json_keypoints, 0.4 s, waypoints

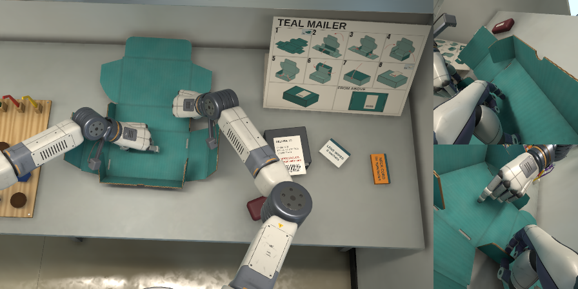R 686 -117 873, 35 -6 -93, 5 100 -5, 0, tips 18 36 106, 19 50 107, 7 44 68, -10 40 60, -21 39 54. L 578 23 836, 11 0 -99, 3 100 0, 49, tips 15 -4 123, 15 -92 124, 6 -44 74, -10 -40 66, -21 -39 60. Base. Camera 104 -216 2201, 34 1 -94, 4 -100 0
{"right": {"points": [644.2, -109.1, 985.3, 685.7, -126.8, 873.6, 686.7, -106.9, 872.6], "thumb": [18.1, 36.0, 106.0], "index": [19.5, 50.5, 107.3], "middle": [6.5, 44.4, 68.3], "ring": [-9.5, 39.9, 60.0], "little": [-20.8, 39.3, 54.4]}, "left": {"points": [565.4, 23.3, 955.3, 579.2, 57.7, 836.0, 577.1, -11.3, 835.9], "thumb": [14.7, -3.7, 123.4], "index": [15.3, -91.9, 124.0], "middle": [6.3, -43.5, 74.1], "ring": [-9.7, -40.1, 66.0], "little": [-20.9, -38.6, 59.9]}, "base": [0.0, 0.0, 0.000]}

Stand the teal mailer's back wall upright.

{"right": {"points": [591.1, -107.6, 984.5, 647.5, -126.1, 879.7, 648.7, -106.2, 878.7], "thumb": [19.7, 50.1, 97.3], "index": [22.4, 37.3, 97.3], "middle": [6.6, 44.3, 64.1], "ring": [-10.0, 40.9, 57.2], "little": [-20.7, 39.7, 52.6]}, "left": {"points": [566.9, 27.6, 934.1, 579.6, 61.2, 814.7, 577.3, -6.9, 814.7], "thumb": [11.9, -3.0, 123.9], "index": [15.1, -89.0, 124.3], "middle": [6.3, -43.4, 74.4], "ring": [-9.8, -40.3, 66.3], "little": [-20.7, -38.5, 60.0]}}
